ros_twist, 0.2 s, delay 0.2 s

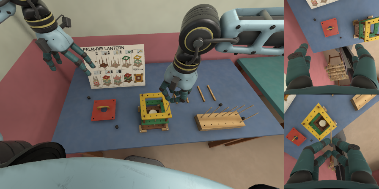R 354 -54 386, 0 -1 -100, -42 -91 1, 2, tips 19 -10 131, 19 8 132, -19 7 131, -19 -7 131. L 382 312 434, 0 0 -100, 0 -100 0, 112, tips 19 66 131, 19 -66 131, -19 -66 131, -19 66 131. Base. Camera 123 15 719, 54 9 -84, 17 -98 0

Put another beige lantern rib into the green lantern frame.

right_twist: {linear: {x: 0.000, y: -0.002, z: 0.000}, angular: {x: 0.00, y: 0.00, z: 0.00}}
right_gripper: {position: 0.000}
right_thumb: {thumb_x: 0.000, thumb_y: 0.000, thumb_z: 0.000}
right_index: {index_x: 0.000, index_y: 0.000, index_z: 0.000}
right_middle: {middle_x: 0.000, middle_y: 0.000, middle_z: 0.000}
right_ring: {ring_x: 0.000, ring_y: 0.000, ring_z: 0.000}
left_twist: {linear: {x: 0.000, y: 0.000, z: 0.000}, angular: {x: 0.00, y: 0.00, z: 0.00}}
left_gripper: {position: 0.112}
left_thumb: {thumb_x: 0.000, thumb_y: 0.000, thumb_z: 0.000}
left_index: {index_x: 0.000, index_y: 0.000, index_z: 0.000}
left_middle: {middle_x: 0.000, middle_y: 0.000, middle_z: 0.000}
left_ring: {ring_x: 0.000, ring_y: 0.000, ring_z: 0.000}
cmd_vel: {linear: {x: 0.000, y: 0.000}, angular: {z: 0.00}}
